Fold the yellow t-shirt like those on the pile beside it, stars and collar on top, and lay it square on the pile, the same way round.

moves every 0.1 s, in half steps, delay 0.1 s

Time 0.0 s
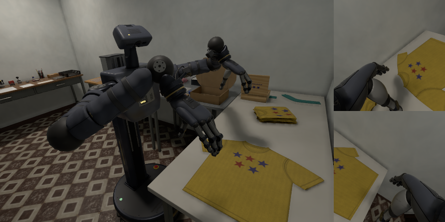C525 R516571350500600500578500438096t515488623i521606624m504606625r487607622l472604602e426559350 L573567440500600500421500562096t515512623i521394624m504394625r487393622l472396602e572552527

hold
L508502508500496500500
L518504518500488500500
L527506529500482500500
L533506535500478500500
L538506540500474500500
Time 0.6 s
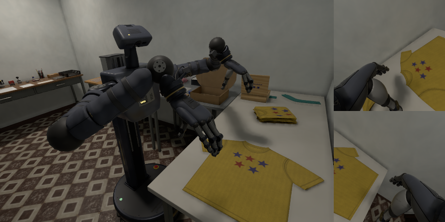C525 R516571350500600500578500438096t515488623i521606624m504606625r487607622l472604602e426559350 L578568445500600500415500552096t515512623i521394624m504394625r487393622l472396602e571553531

L542508544500472500500
L546508545500470500500
L549508549500468500500
L552508552501466498500
L553510555500466500500e493500527
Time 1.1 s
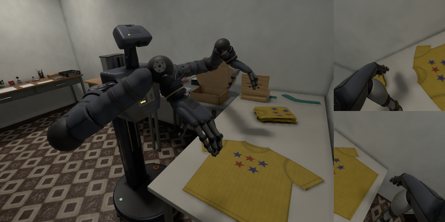C525 R516571350500600500578500438096t515488623i521606624m504606625r487607622l472604602e426559350 L591570458500600500403500526096t515512623i521394624m504394625r487393622l472396602e570555539

L555510555500464500500e492498529
L555510555500464500500
L553508555501466498500
L551510554503466499500
L550508551500466500500
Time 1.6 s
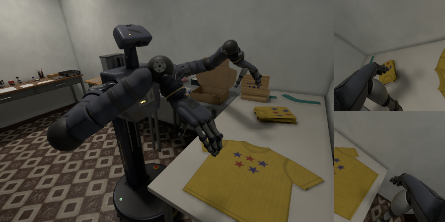C525 R516571350500600500578500438096t515488623i521606624m504606625r487607622l472604602e426559350 L605573472500600500400500494096t515512623i521394624m504394625r487393622l472396602e568555545

L547508548500468500500
L543508542500472500500
L540508538501476498500
L536506534501478498500
L528504531500480500500
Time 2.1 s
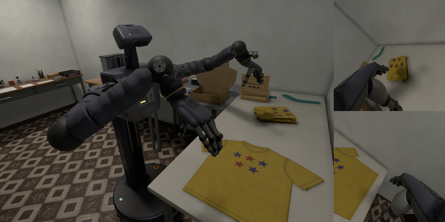C525 R516571350500600500578500438096t515488623i521606624m504606625r487607622l472604602e426559350 L617575484500600500405500469096t515512623i521394624m504394625r487393622l472396602e568556547

L519504521500486500500
hold
hold
L498498499
hold
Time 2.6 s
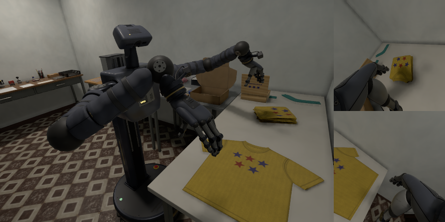C525 R516571350500600500578500438096t515488623i521606624m504606625r487607622l472604602e426559350 L619575486500600500407500463096t515512623i521394624m504394625r487393622l472396602e568557547

hold
R502510505t500505501i500496501m500495500r500495500l500497502 L487506484500506500500t500495501i500504501m500505500r500505500l500503502
R503520508t500512501i500488501m500488500r500488500l500491505 L476514468500512500500t500489501i500512501m500512500r500512500l500509505e502500496
R505528509t500512501i500487501m500488500r500488500 L468518456500516500500t500488501i500513501m500512500r500512500e502502494
R505530509t500513500i500489500m500488500r500488500l501491504 L465520453500518500500t500487500i500511500m500512500r500512500l501509504e504506491
R506534511t500512500i500489500m500488500r500488500l501491503 L462526450500520500500t500488500i500511500m500512500r500512500l501510503e504506484
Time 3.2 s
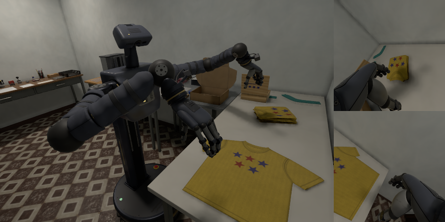C525 R517576351500600500578500438079t515500624i521593626m504595625r488595622l472596607e426561349 L614578479500600500404500472079t515500624i521407626m504405625r488405622l472404607e569557545

R506538511t500503500i500499500m500499500r500494500l501494502 L460526446500524500500t500497500i500501500m500501500r500506500l500506502
R506540511t500513500i500493500m500496500r500494500l500493501 L458528446500526500500t500487500i500507500m500504500r500506500l500507501
R508540512t500504500i500496500m500495500 L457530443500526500500t500496500i500504500m500505500
R507546514t500511500i500494500m500495500e496512500 L457536443499526502500t500489500i500506500m500505500r500503500
R507546514500498500500t500498500i500499500 L458536444499528502500t500502500i500501500
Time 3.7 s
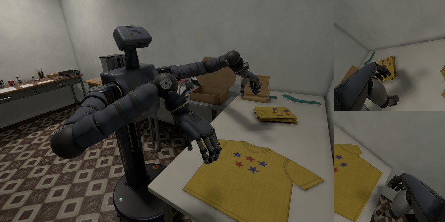C525 R519586354500600500578500438056t515513625i521583626m504584625r488584622l473585609e426566350 L603586465501600500400501494056t515487625i521417626m504416625r488416622l473415609e570560541

R506550511m500499500 L458540446500530500500m500501500
R506552511 L457544447500530500500
R506550511 L461544449500530500500
R506552511 L462546450500532500500
R504552510 L465548453498532499500
